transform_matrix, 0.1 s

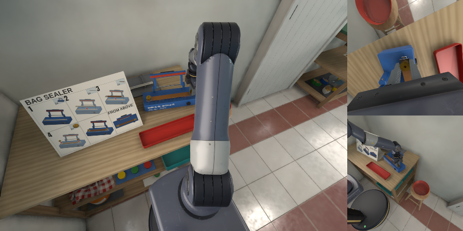R 546 -204 94, 0 0 -100, -100 10 0, 25. Base. Head -22 54. Camera 9 126 724, 54 -22 -81, -37 -93 0
matrix: -0.096 -0.995 0.002 0.546 -0.995 0.096 0.001 -0.204 -0.001 -0.002 -1.000 0.094; gripper: 0.025
base: 0.000 0.000 0.000
head: -0.379 0.949

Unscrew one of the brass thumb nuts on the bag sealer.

matrix: 0.359 -0.934 -0.001 0.546 -0.933 -0.359 -0.007 -0.204 0.006 0.003 -1.000 0.094; gripper: 0.000
